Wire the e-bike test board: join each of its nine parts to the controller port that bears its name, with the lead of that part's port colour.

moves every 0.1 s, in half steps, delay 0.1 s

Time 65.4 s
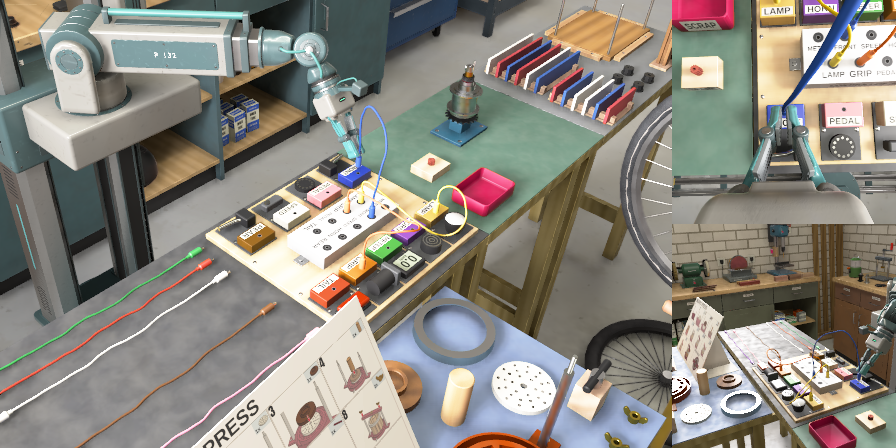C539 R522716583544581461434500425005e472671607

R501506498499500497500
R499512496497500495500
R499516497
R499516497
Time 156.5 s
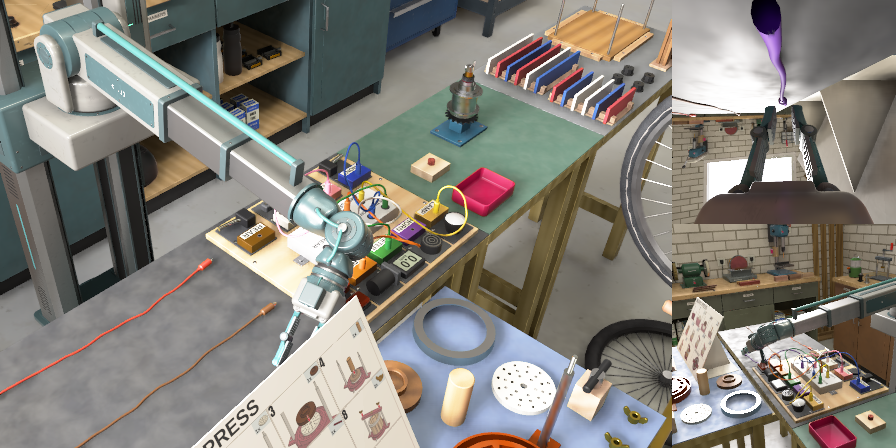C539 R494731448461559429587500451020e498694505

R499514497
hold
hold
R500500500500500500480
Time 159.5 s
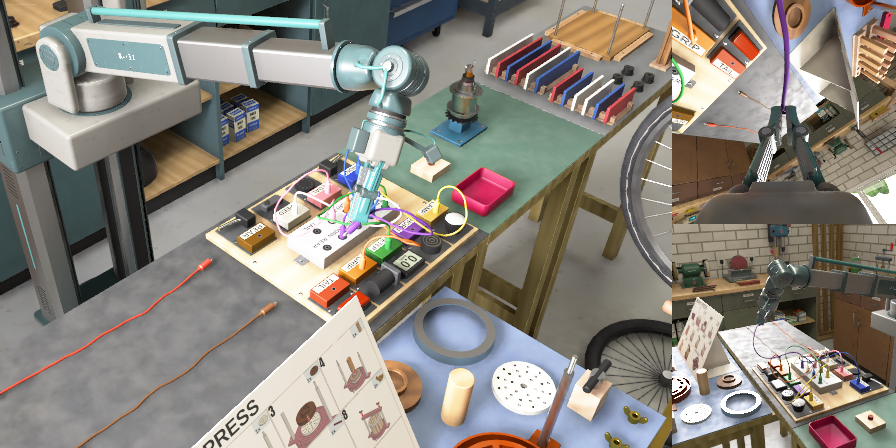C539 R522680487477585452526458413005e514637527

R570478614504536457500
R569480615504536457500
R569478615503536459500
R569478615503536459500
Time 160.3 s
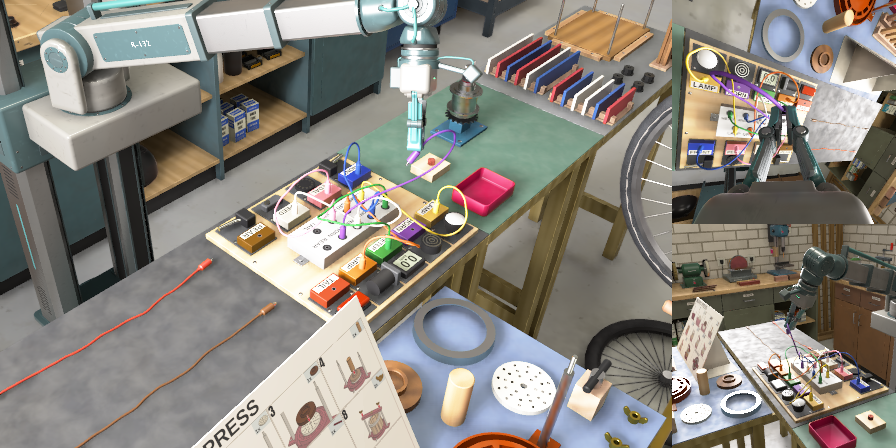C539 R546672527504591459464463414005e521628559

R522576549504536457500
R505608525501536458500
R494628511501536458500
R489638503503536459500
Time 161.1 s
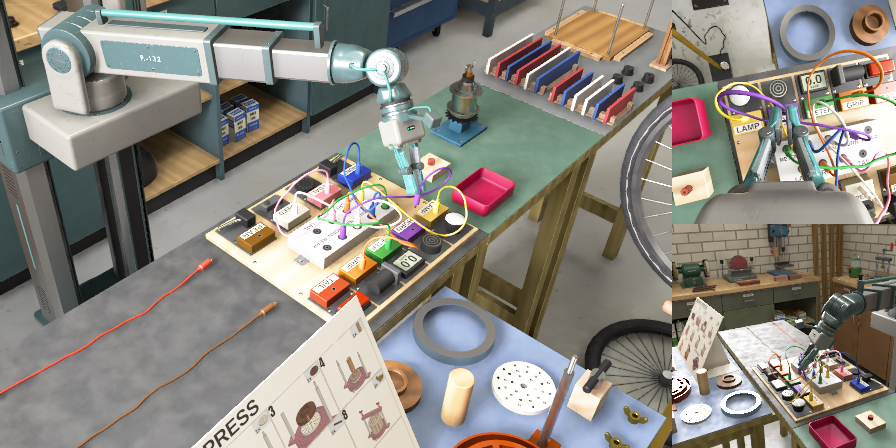C539 R549708538530583453420494440005e508662572

R496538501
R498516499
R500506500500502500500
R500502500
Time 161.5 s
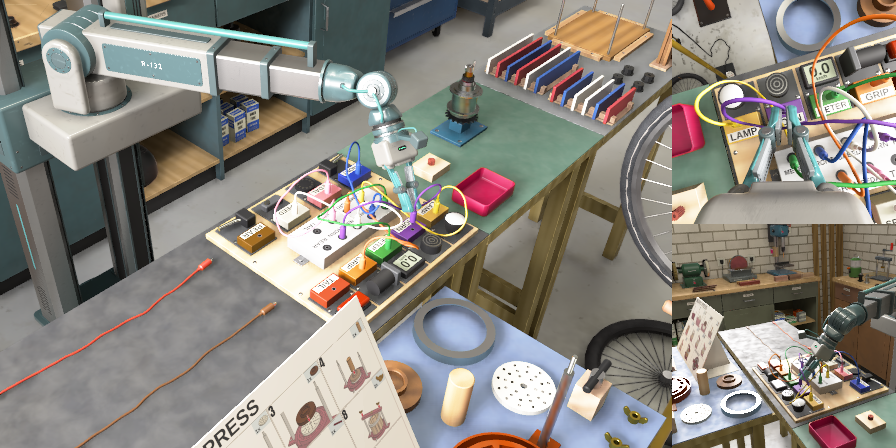C539 R548716538533581452417501444005e505671572

hold
hold
R500504500501500498500
R503508499
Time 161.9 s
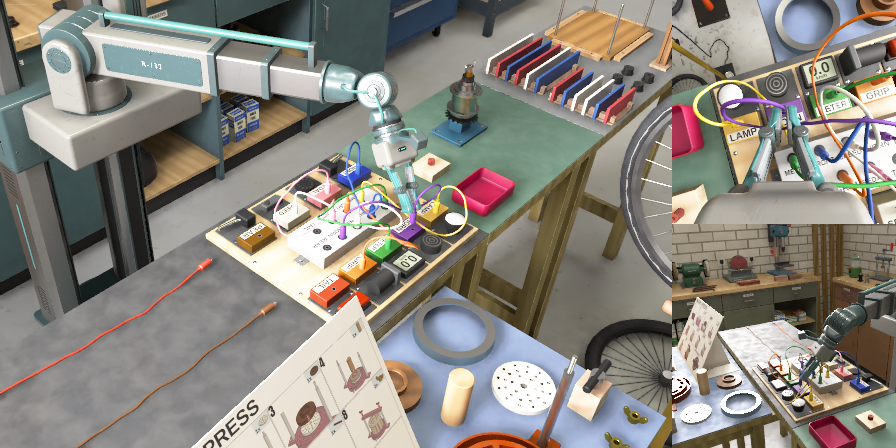C539 R548717538533581452417501445005e506671573

R503514499499500497500
R503516499
R500518500
R500520500
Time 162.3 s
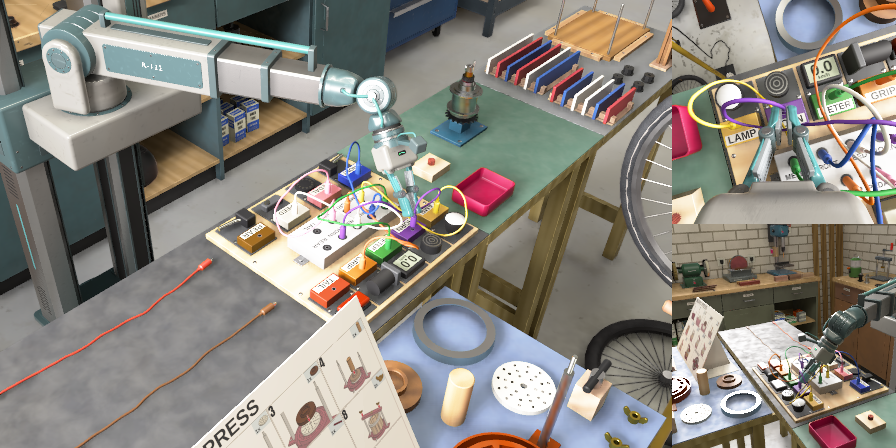C539 R549719538534581451417501445005e506673573

R500524500
R500526500
R500524500504500501500
hold
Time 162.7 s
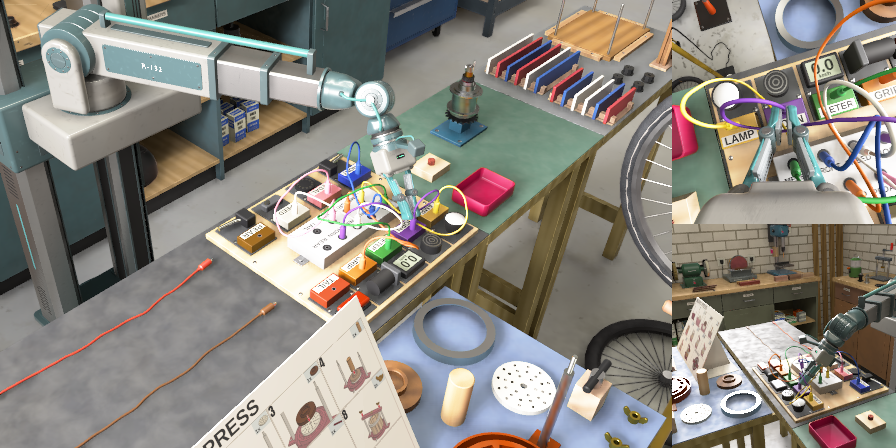C539 R549721538535580450417501445005e505675573

hold
hold
R502508501
R502500501
R500498500
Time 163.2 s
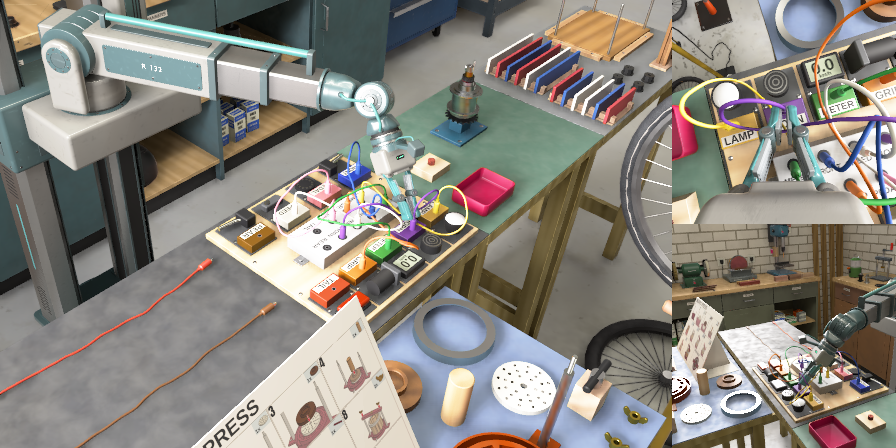C539 R548721538535580451417502444005e505675573

hold
hold
R499498502500500500514
hold
hold
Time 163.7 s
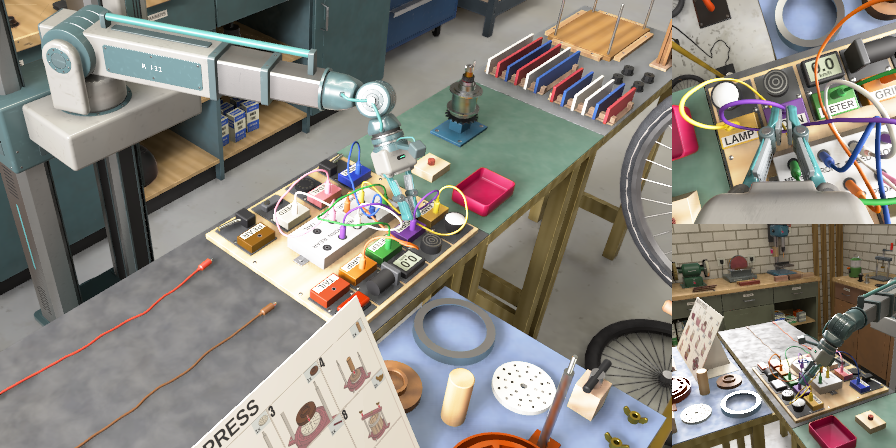C539 R549721537534581452417502445005e505675572

hold
R500500500
hold
R500498500
R497492503
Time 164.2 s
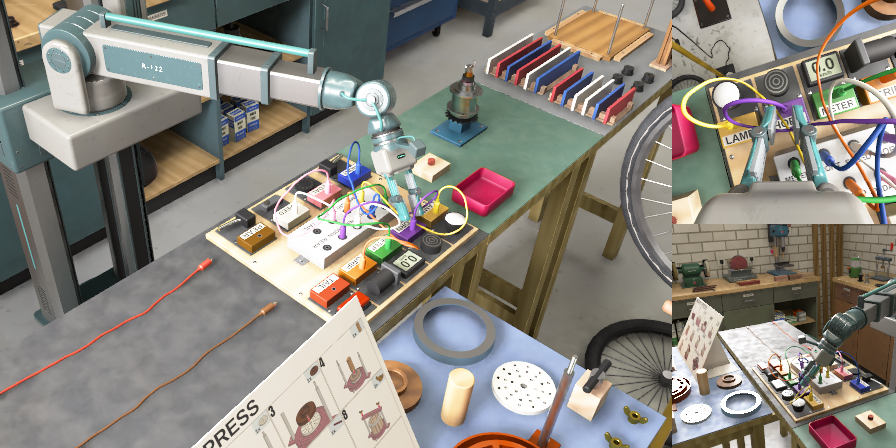C539 R549721538534581452417502445020e505674573

R492482510
R484466522
R477446532503500499500
R469426542509504499500
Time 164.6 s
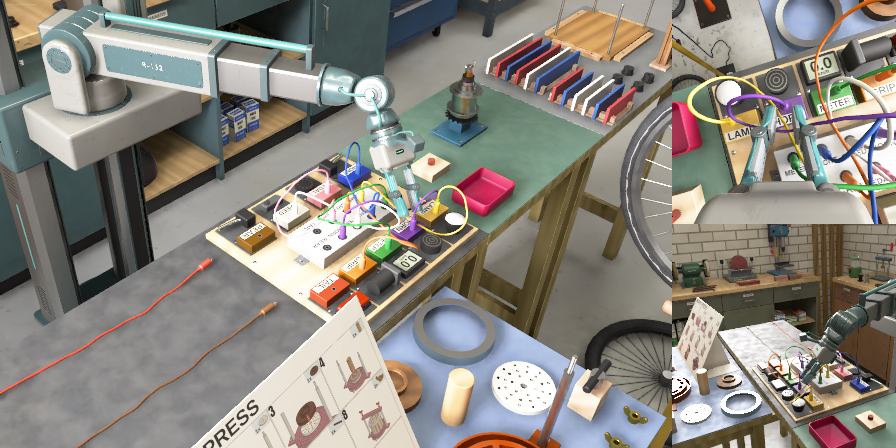C539 R547718539534581452417502445020e504672574

R465412549515508499500
R461400555525514500500
R458392556532516498500
R456388557539520498500
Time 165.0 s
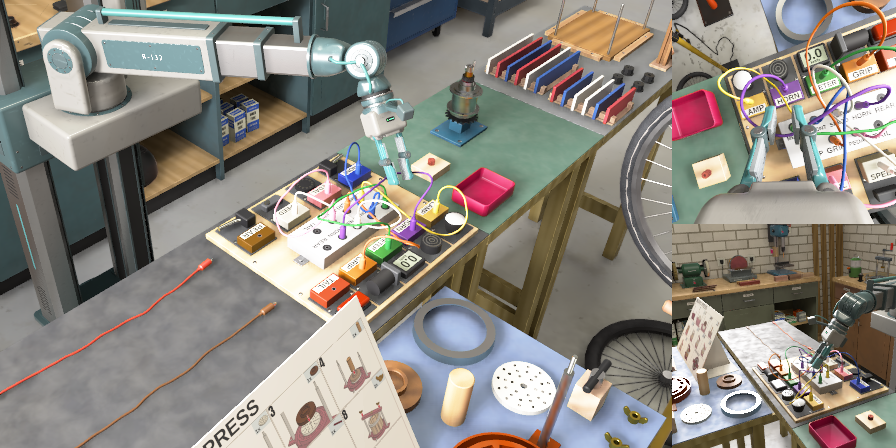C539 R541703548533584457415507449020e499658579

R453390554543522497500
R455400536545522498500
R457414509547522499500
R458438467547524499500
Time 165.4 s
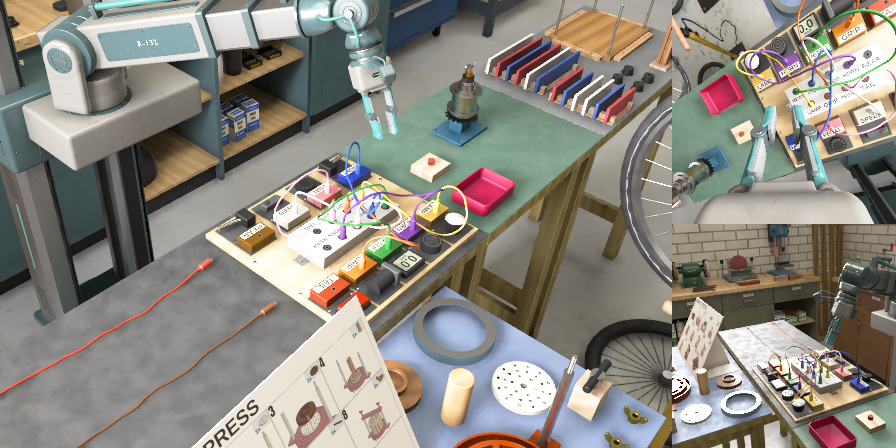C539 R533683557530592475409519463020e493638578

R461460428547524499500
R462480391545524498500
R465492369545522498500
R464498360545524498500
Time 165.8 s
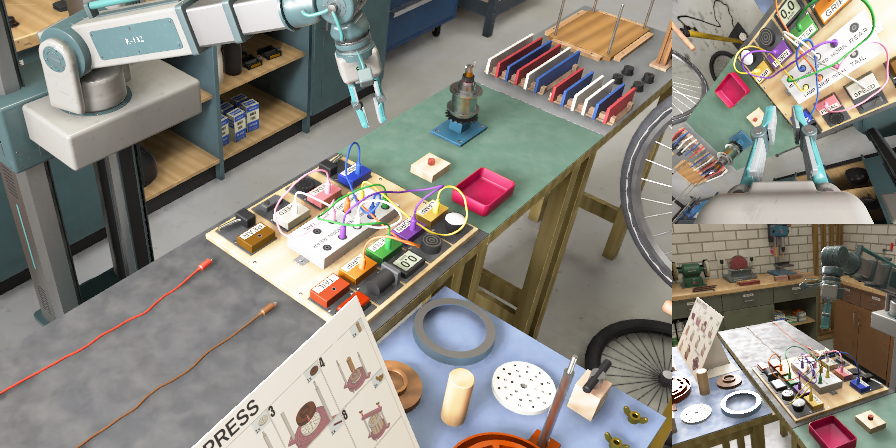C539 R526675547529596498405528483020e488629559

R463502357545524498500
R460508360545524498500
R458516366545522498500
R449534380545522498500
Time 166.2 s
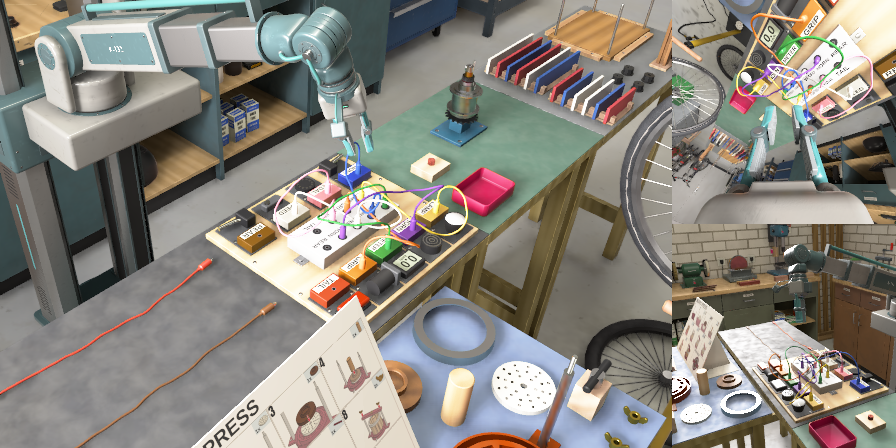C539 R519675522532593520405531506020e483630526

R442552395544522500500
R430574412542524499500
R424590423542524499500
R419600431543524497500
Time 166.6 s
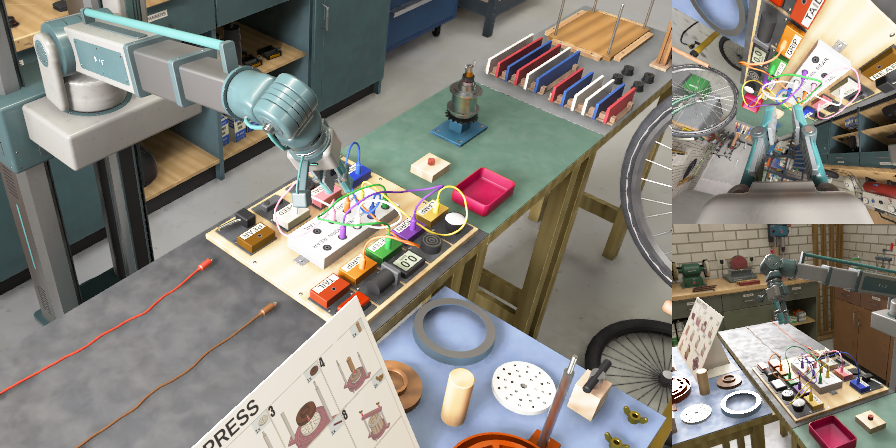C539 R510683502537584540408527527020e473641498

R419602433545522498500
R418604435545522498500
R418604435545524498500
R419604438542524499500
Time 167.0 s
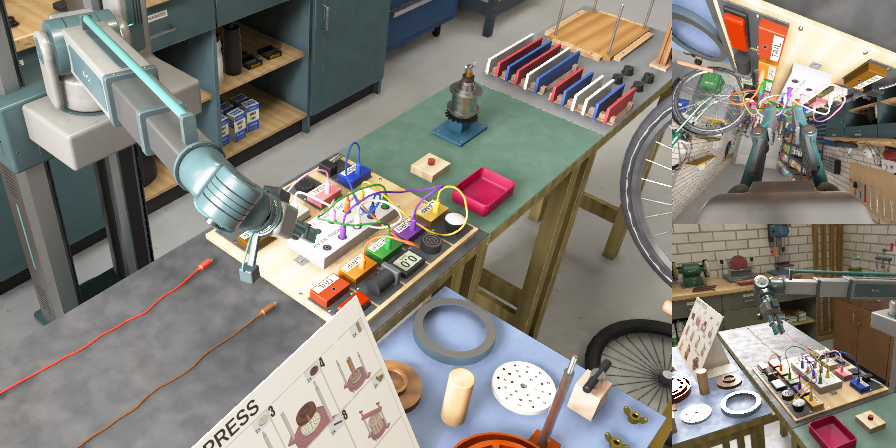C539 R495701490545570556413519546020e457663480

R423602441540522499500
R433592448536518499500
R444578458530514499500
R463554473519510500500
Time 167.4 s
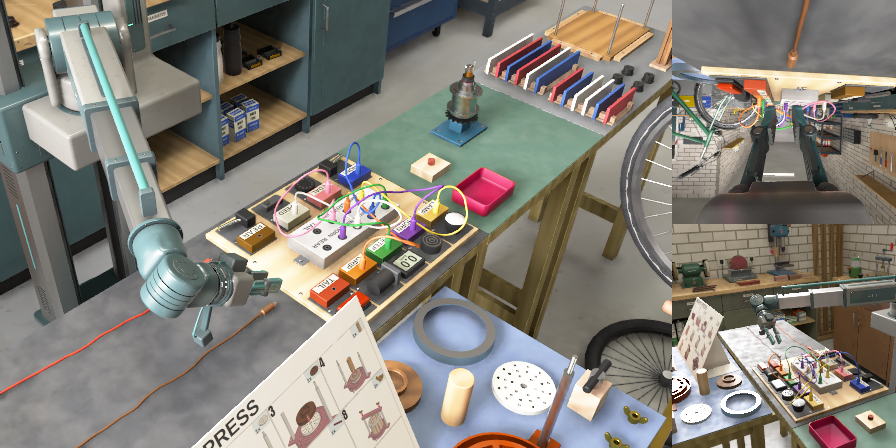C539 R481719480554553565421506561020e441687466

R478534484510506501500
R491516495
hold
R498502499500500500500
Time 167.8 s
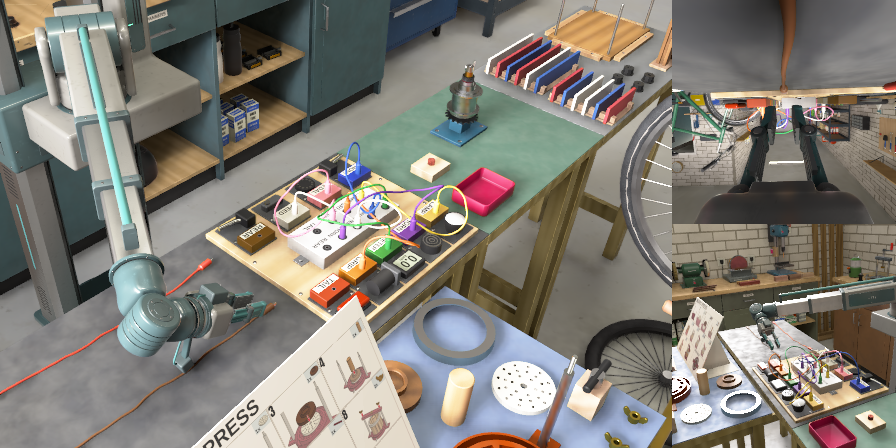C539 R476727476557547567424500565020e435696461

hold
hold
R506508506
R511516512500502500500
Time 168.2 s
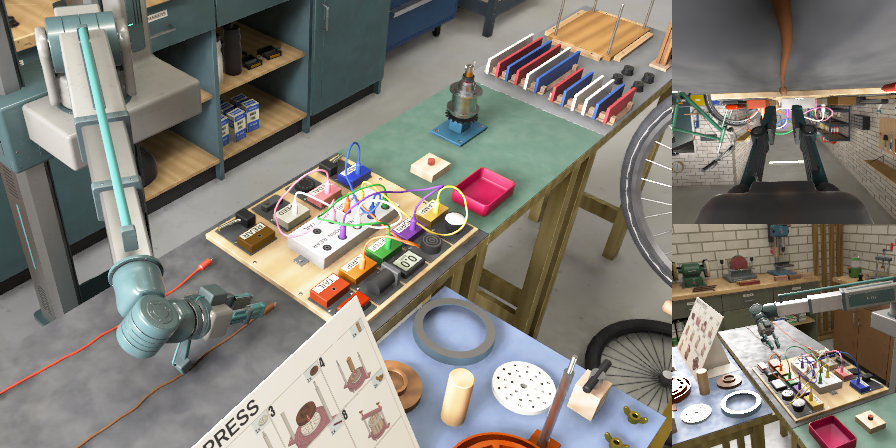C539 R476727476558547567424500565020e435697461

R514528515
R514532515
R511528512
R506520508
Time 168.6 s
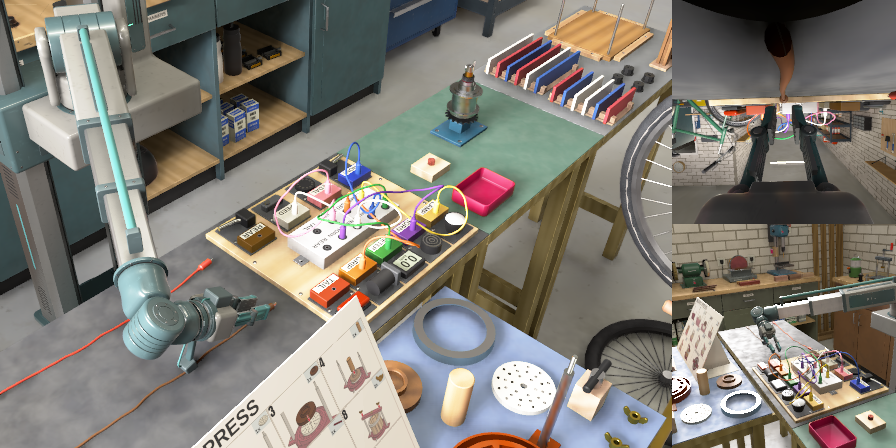C539 R478731478558547567425500566020e436700463

R503510503
hold
hold
R500500500500500500480
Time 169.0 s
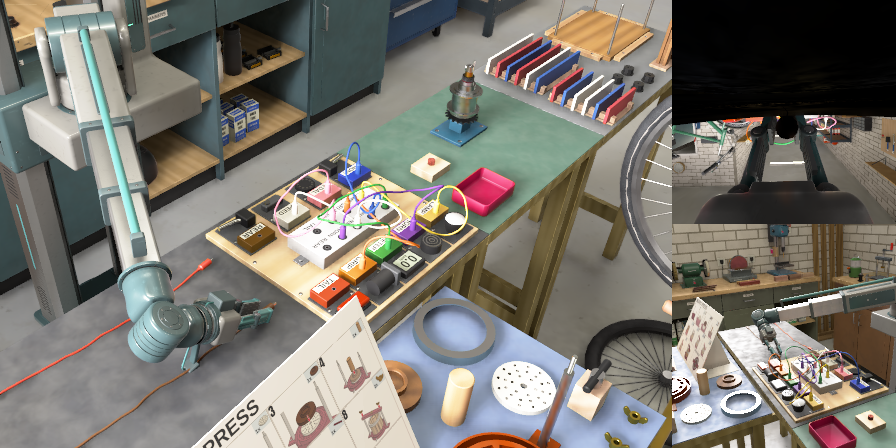C539 R479734479558547567425500566020e437702464

hold
hold
hold
hold
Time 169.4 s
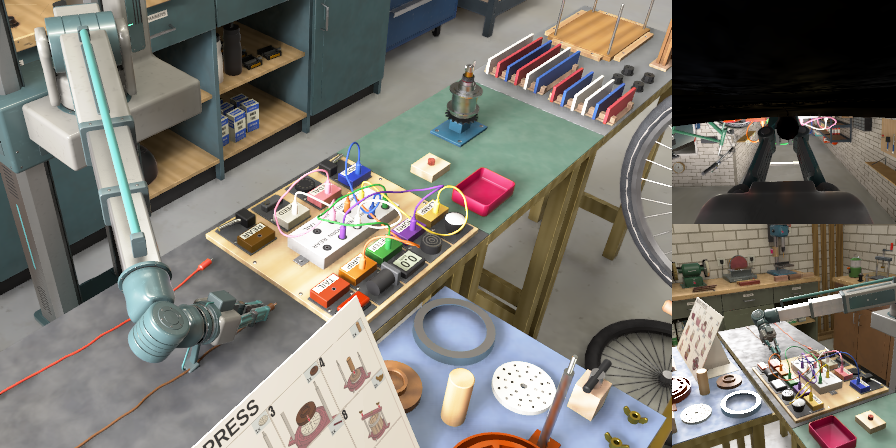C539 R479734479558547567425500566006e437702464

hold
hold
hold
R499492502497500501500
R498480506495500503500
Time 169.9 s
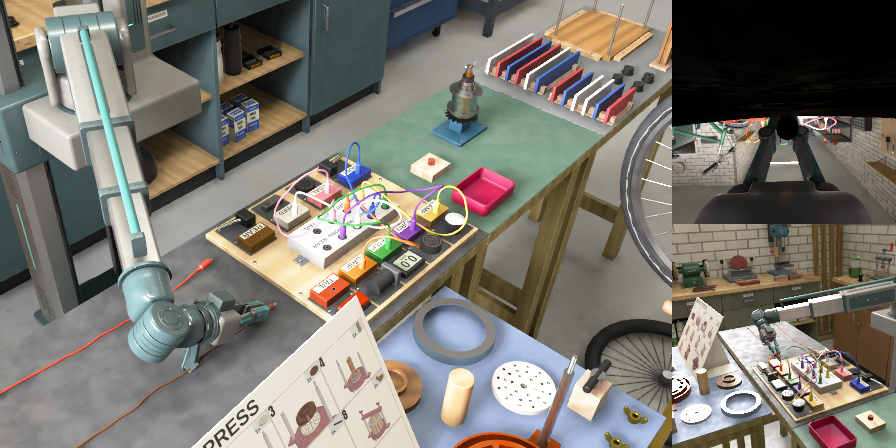C539 R479734479558547567425500566005e437702464

R496456518485496506500
R495434534475494511500
R493408554462488519500
R491390571452486524500
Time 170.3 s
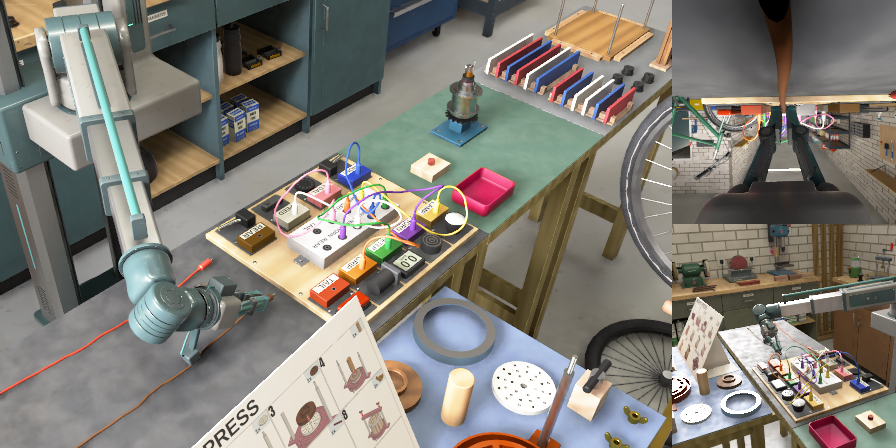C539 R478727482555554564423502564005e437693468

R490380583446484529500
R490380587442484529500
R491380592442482529500
R490384594442482529500
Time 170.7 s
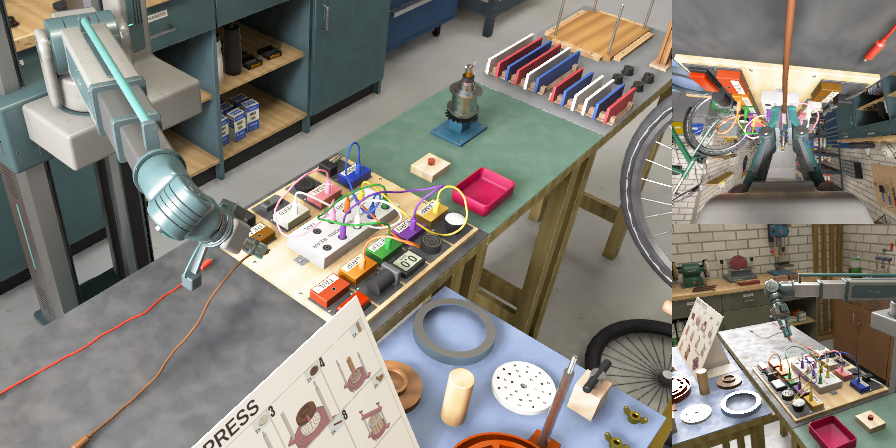C539 R477707495539579547417508555005e443663491

R492394594442482529500
R493412590442482529500
R496450583442482529500
R500494571441482531500
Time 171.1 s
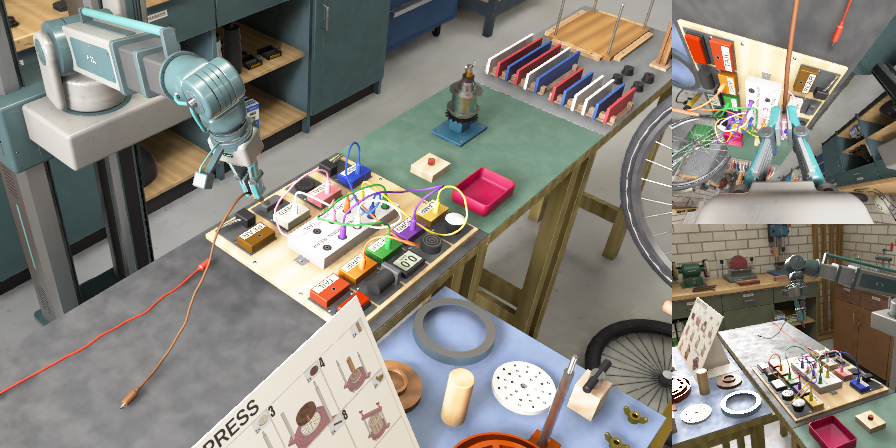C539 R475687512519597517410510542005e450640521

R504548558439482531500
R506588546440482529500
R506614538444484528500
R506618533452486524500
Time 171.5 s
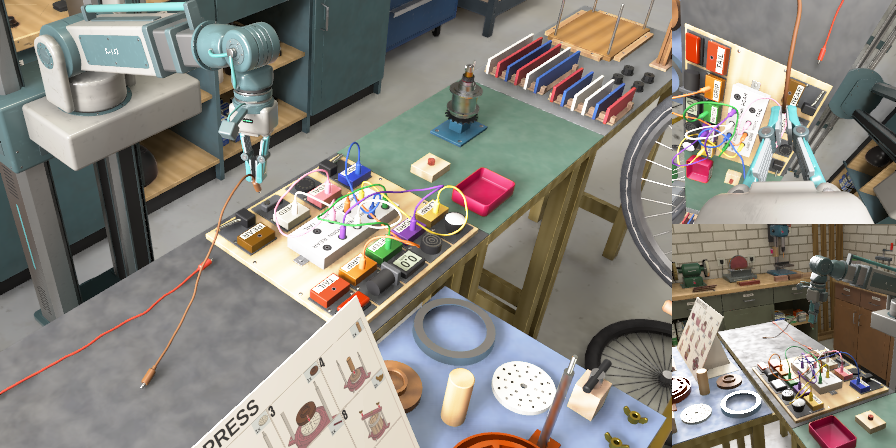C539 R476692523501598482404506529005e457644548

R505606525462488519500
R503588518473490512500
R501560509
R501536504495498503500
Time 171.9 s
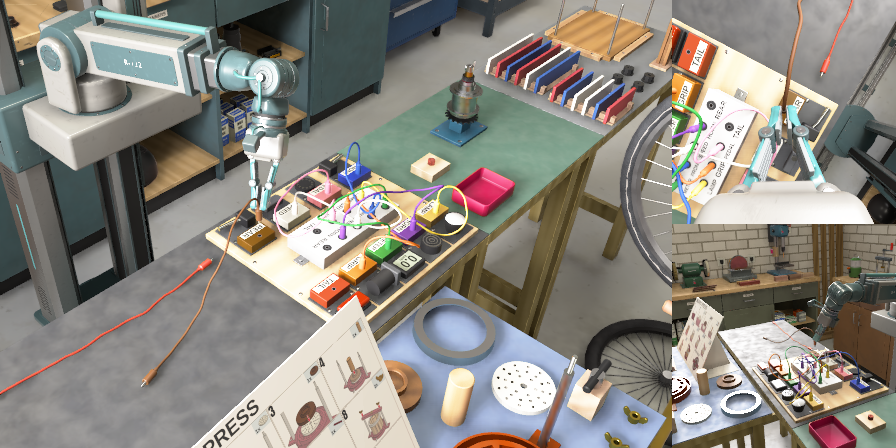C539 R477712528491590457402499520005e460663565

R499516502
R500506500
hold
hold
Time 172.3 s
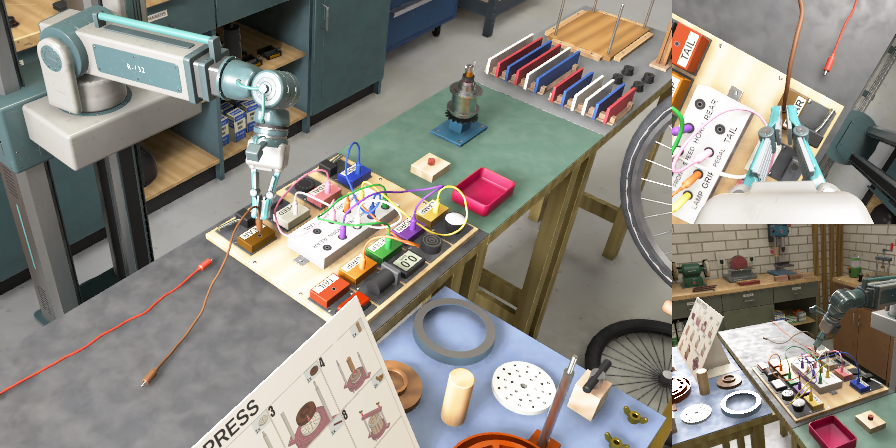C539 R477717528490589455402499519005e460668566

R500504500
R500508500497500501500
R500512500
R499516502
R499520502
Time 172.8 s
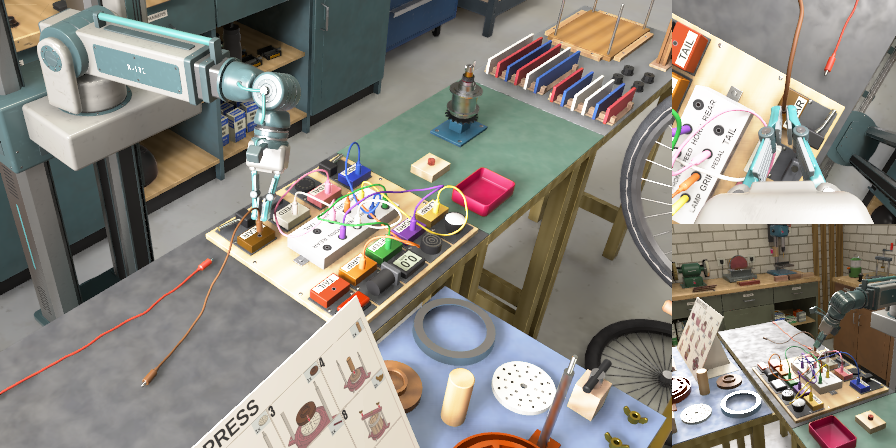C539 R477718528490588454402499519005e461669567

R500520500
R500522500
R500522500
R500518500502500501500
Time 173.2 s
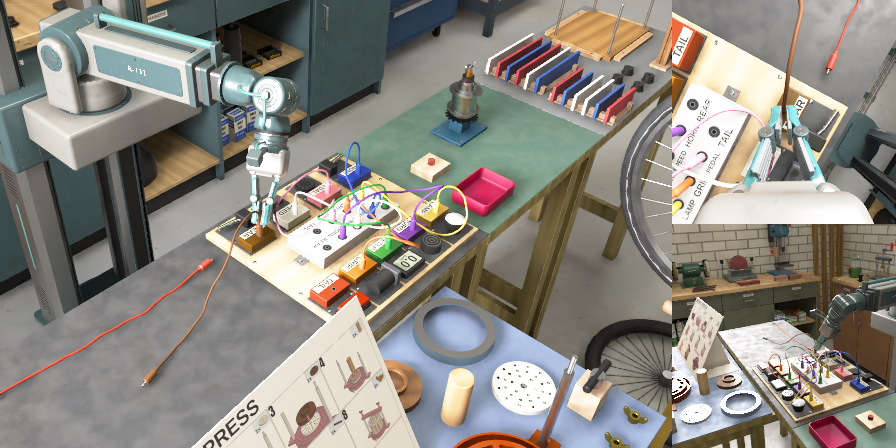C539 R477720529489588453402499519005e460671567

R500516500
hold
hold
R500508500
R500500500
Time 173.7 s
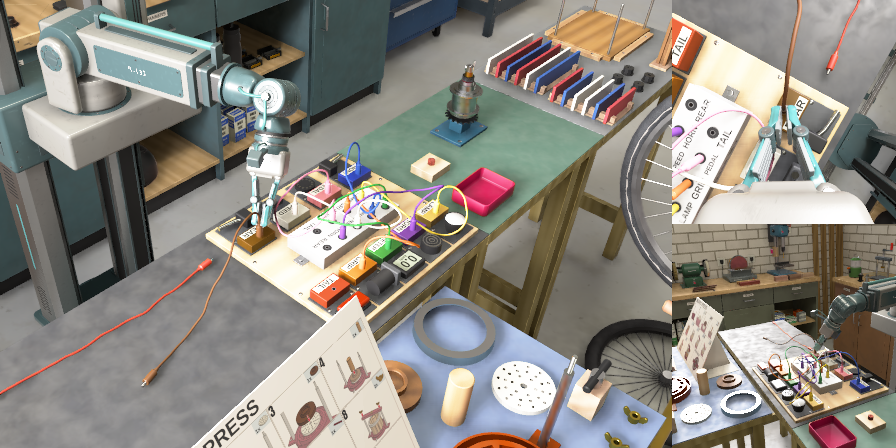C539 R477721529489587452402499519005e461672567

R500498500
R500496500
hold
hold
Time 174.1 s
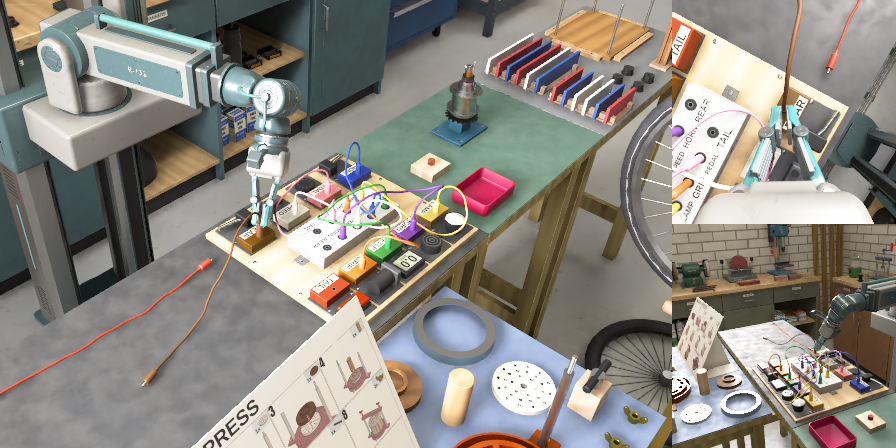C539 R477721528489588454402498519005e461671567

R500496500500500500514
hold
hold
hold
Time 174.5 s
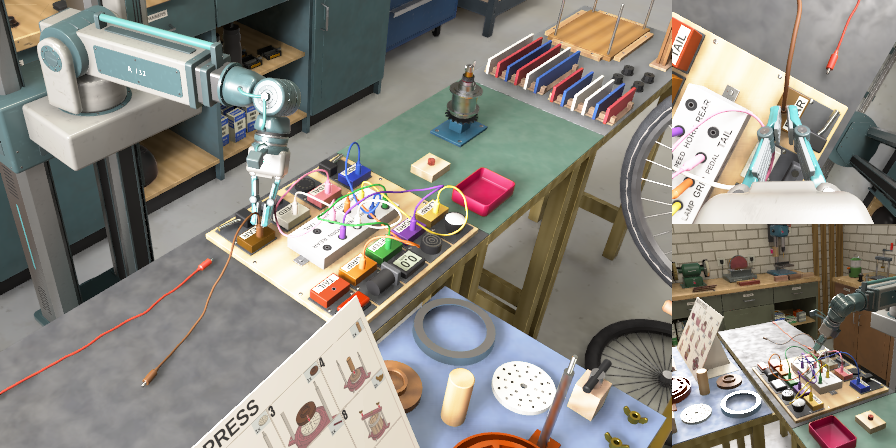C539 R476720528489588454402498519012e461671567

hold
hold
R501496503
R502488507
R503472516
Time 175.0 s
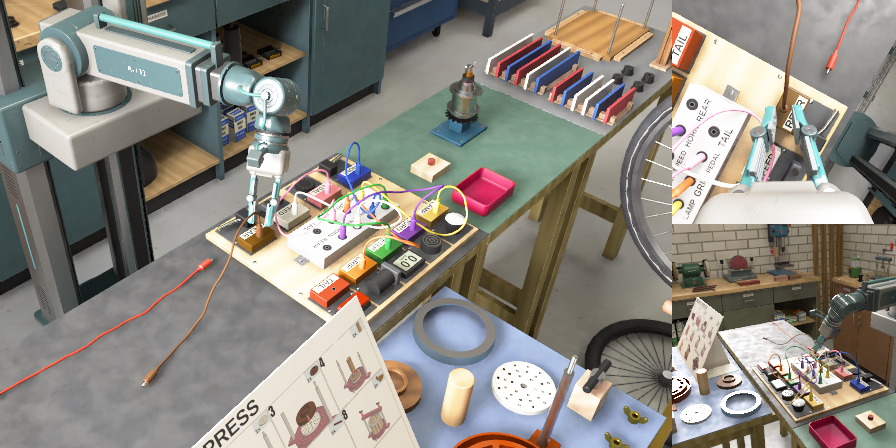C539 R477720529489588454402498519020e461671567

R506454525499498502500
R509434537502492507500
R513416544504484514500
R513404549507476523500
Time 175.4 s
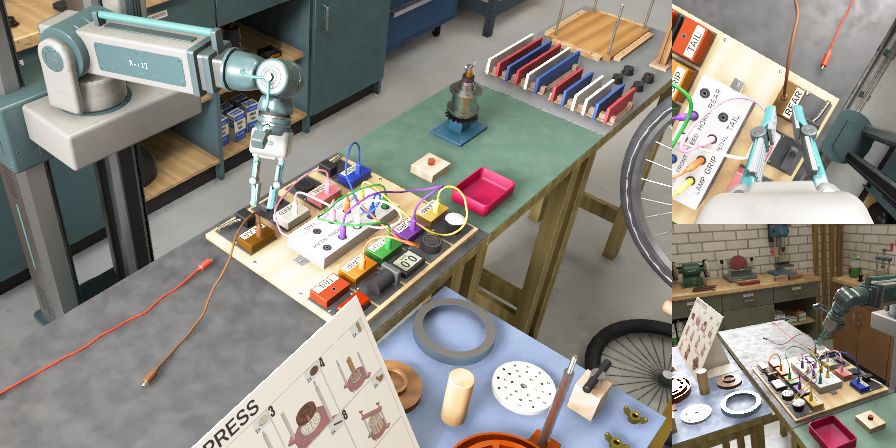C539 R478711534489588454401496517020e462665570

R517400552510466533500
R515402545512458540500
R511410531515452545500
R501424503514452547500
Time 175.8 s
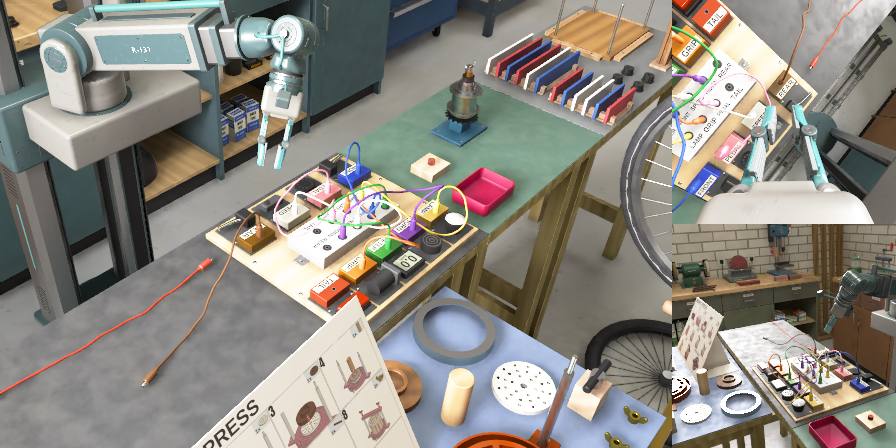C539 R481693542481588456403477495020e468651575

R491440470514452547500
R478458438514452547500
R470472412514450547500
R464480398514450547500
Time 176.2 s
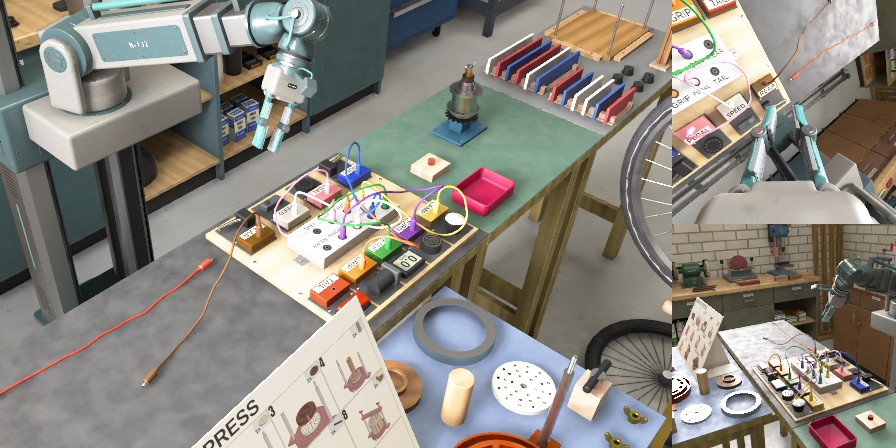C539 R479683536470585456419453465020e473642572

R464484391514450547500
R462484391514450547500
R462484391512450546500
R460486392512450546500
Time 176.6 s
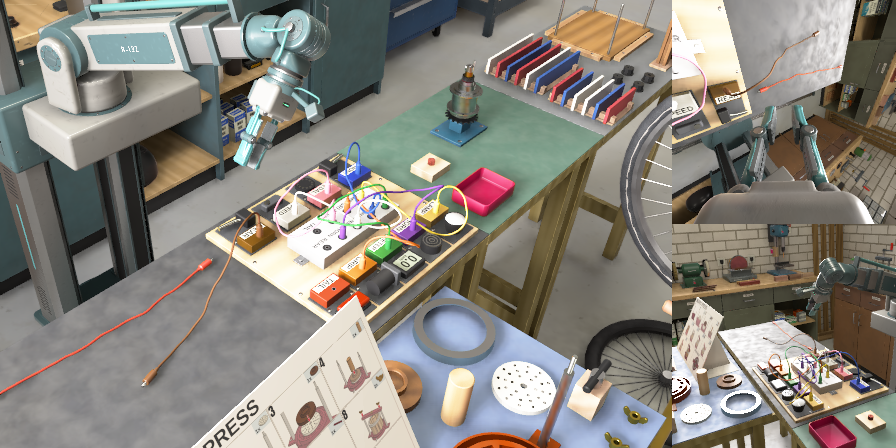C539 R472680517460579453450439439020e474642558

R462490393512450546500
R460502396512452546500
R463518401512450546500
R462538410513450544500
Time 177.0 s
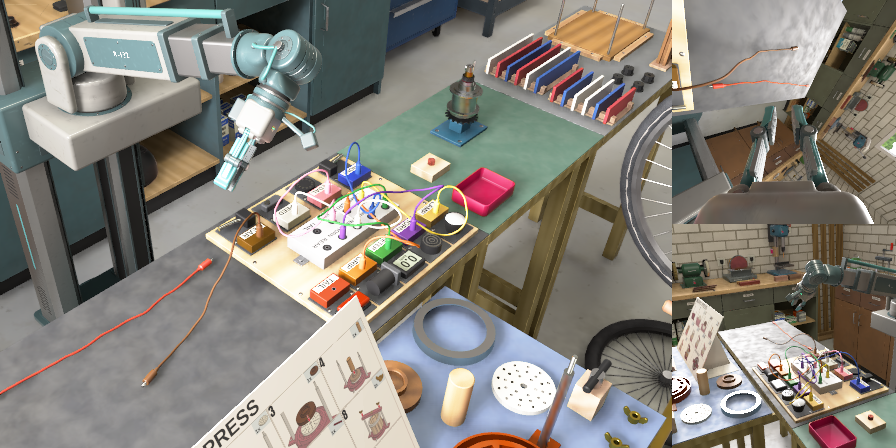C539 R465679498454571447488436424020e472644545

R464560419515450545500
R464576423514450547500
R466584426512450546500
R465588427513450544500
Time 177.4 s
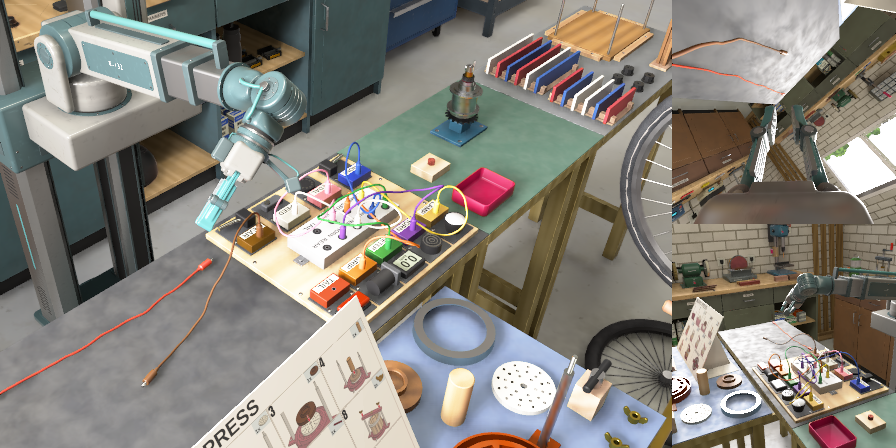C539 R458689483453563439529445421020e467655536

R463588427513450544500
R463590427515450545500
R463590427515450545500
R462590429515450545500
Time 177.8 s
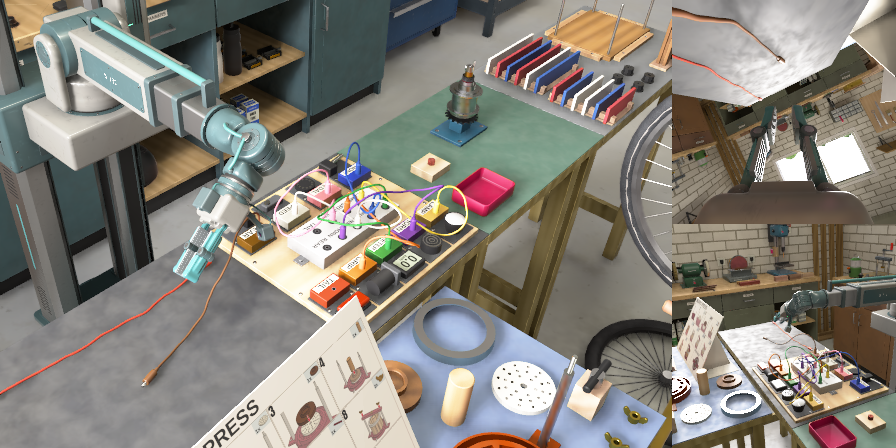C539 R452705470456556430564465432020e460671529

R462588431513450544500
R466582436512454540500
R472574444510460533500
R480558460509472524500
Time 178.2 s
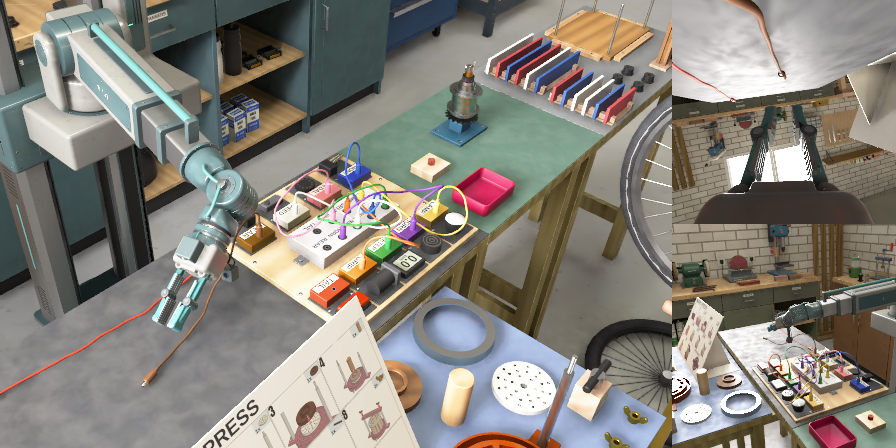C539 R445720458463551423587490452020e451686522

R485538474506482515500
R494520487504490508500
R497510497
hold
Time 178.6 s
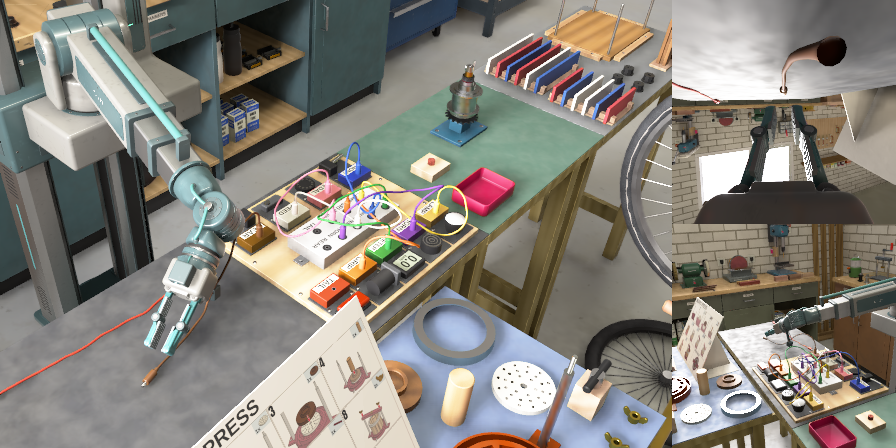C539 R443726453467551420592500462020e447693519

hold
R500500500
hold
R499504496500502500500
R496512488498504499500
R494522481497504501500
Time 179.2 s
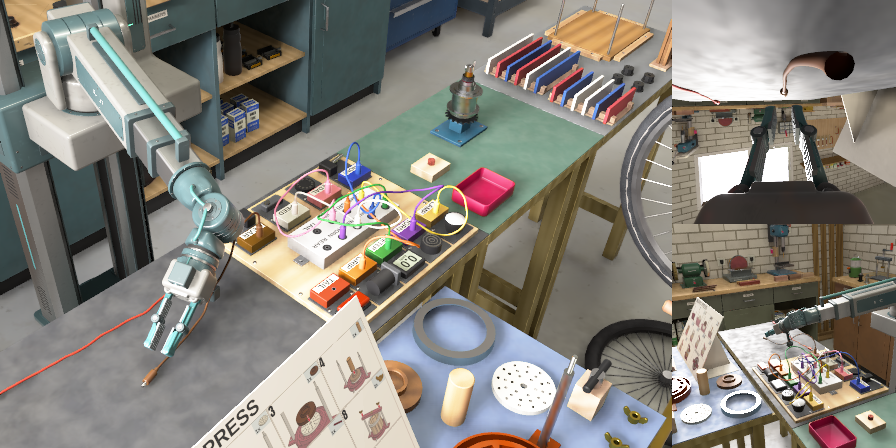C539 R443727453467551421592500461020e447694518

R491532476497504501500
R494532479
R496526486500502500500
R498514493
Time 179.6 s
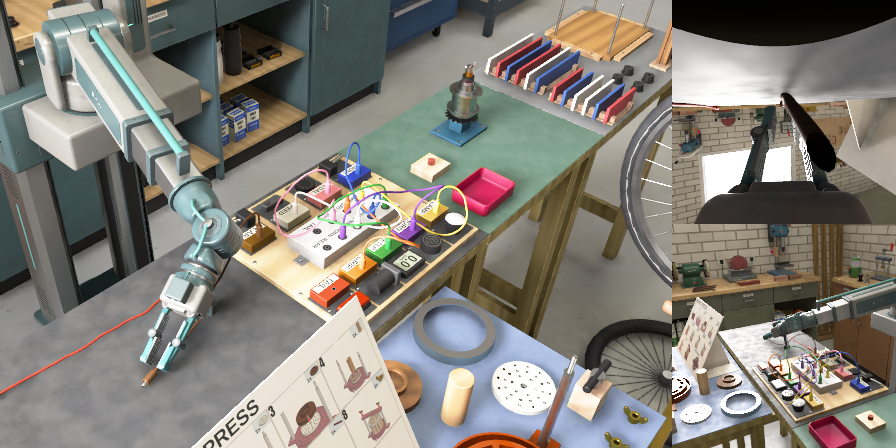C539 R441732449465550421591500459020e447698515

R499506497
R500502500
R500500500500500500480
hold
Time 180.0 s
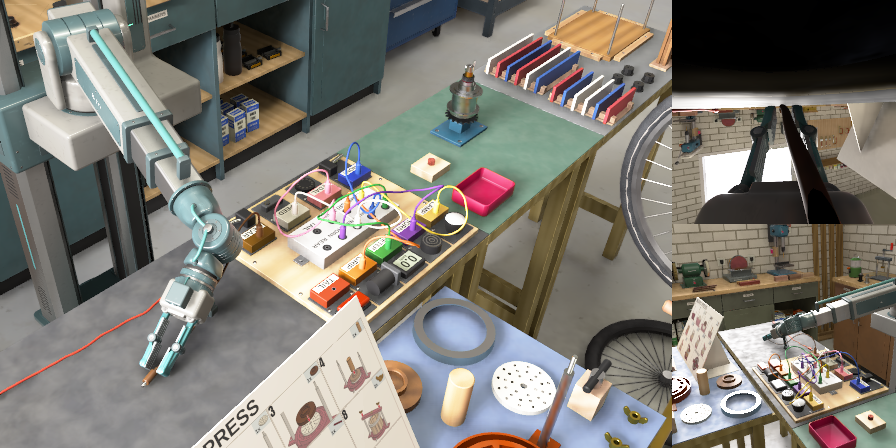C539 R441734449464550421591500459020e447700514

R500500500
hold
hold
hold
